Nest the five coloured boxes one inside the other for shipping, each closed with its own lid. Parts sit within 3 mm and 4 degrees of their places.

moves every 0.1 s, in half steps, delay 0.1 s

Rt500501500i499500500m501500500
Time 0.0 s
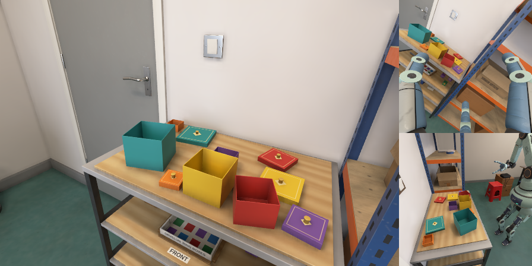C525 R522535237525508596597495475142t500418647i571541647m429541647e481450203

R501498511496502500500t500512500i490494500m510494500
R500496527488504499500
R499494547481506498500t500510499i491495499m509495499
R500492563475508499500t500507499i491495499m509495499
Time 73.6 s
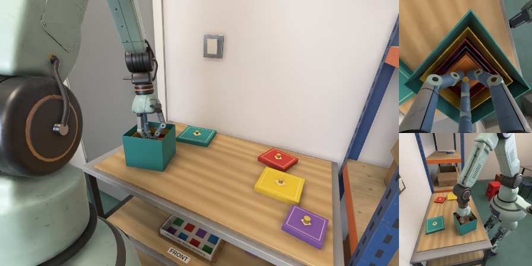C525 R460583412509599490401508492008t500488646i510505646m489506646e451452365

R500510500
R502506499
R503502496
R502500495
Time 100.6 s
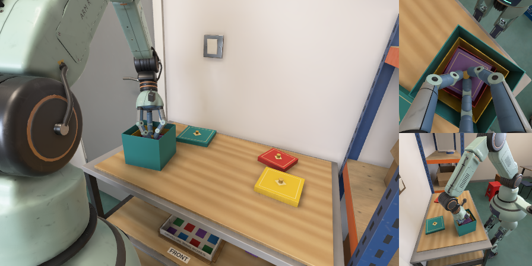C525 R461581413510590457403519517008t500487646i517503647m496506642e451464378

R500470500
R500464500
R500470500
R500482500
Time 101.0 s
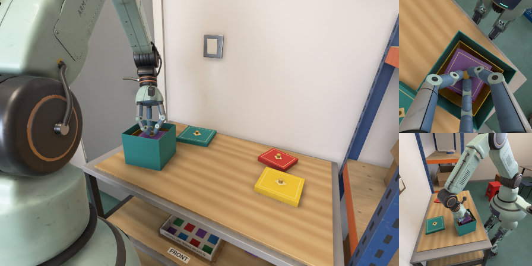C525 R461575413510590457403518517008t500487646i517503647m496506642e451461375

Ri476492487m515489488
hold
hold
R500478500
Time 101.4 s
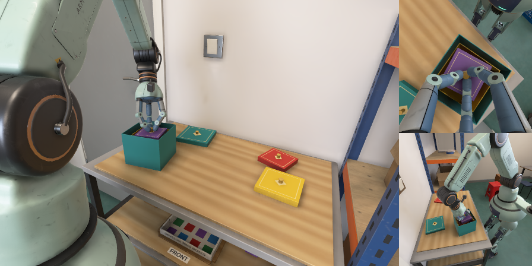C525 R461574413510589456403519517008t500487646i517503647m496506643e451460374

R504456500
R518448496
R536452491
R552464487
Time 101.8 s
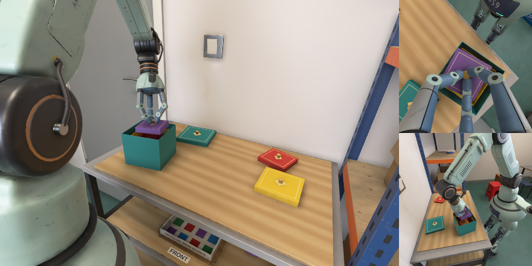C525 R464565412510590457403518517008t500487646i516503647m496506643e451457371

R563482484
R576494482
R582500481
R580506480
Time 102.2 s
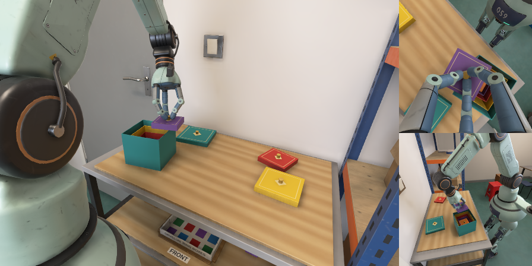C525 R481561408509590456403518517008t500487646i516503647m496506643e458455366

R573512481
R563530484
R552548487
R538564492
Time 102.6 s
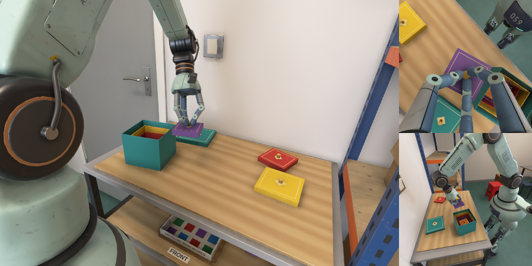C525 R495568405509589456403518517008t500487646i516503647m496506643e465458368

R529574495
R526580494
R523578493
R518570496502500499500
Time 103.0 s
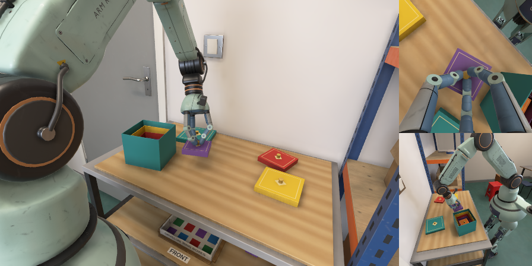C525 R501583403509589456403518517008t500487646i516503647m496506643e469464373

R512556496
R508540498
R504528498
R500518500
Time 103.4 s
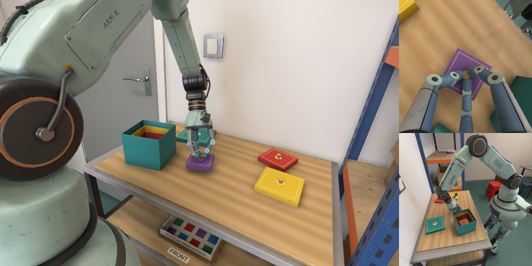C525 R503594403510589456403519517008t500487646i516503647m496506643e473471378

R499512498
hold
Ri476493486m515488487
hold
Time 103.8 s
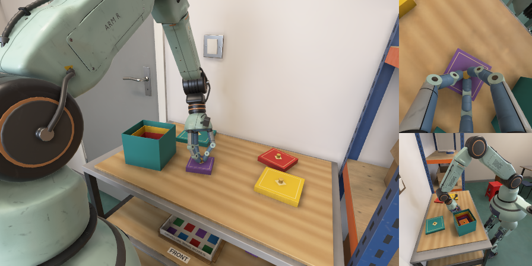C525 R503596403510590457403519517008t500487646i516503647m496506643e474473379

hold
R500496500511492504500t500506497i487496494m508494494
R499494498522486504500t500501500i500500501m501500500
R499492494526484507500t500498500i502501500m498501500
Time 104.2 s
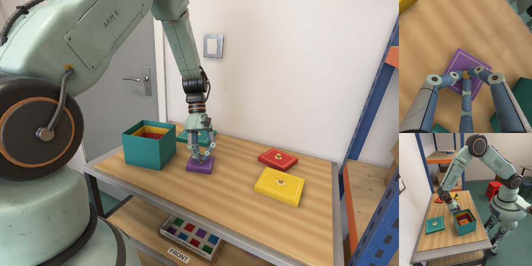C525 R503596403510593465402516513009t500486647i517503647m496506643e473469376

R499492494528482511500t500496500i503502500m497502500
R500494496529480513500t500496499i503502499m497502499
R502492495529482513500
R502484495526482512500t500498500i500503500m495502502
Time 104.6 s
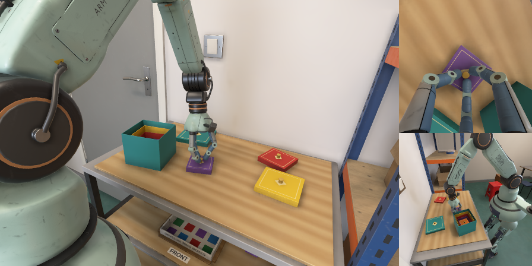C525 R503594402505599486400506501017t500482646i520505647m493508642e474461367

R502476495523484511500i498503500m493501503
R502470495517488507500i497503499m493501503
R501470493509494504500m495501502
R499478494
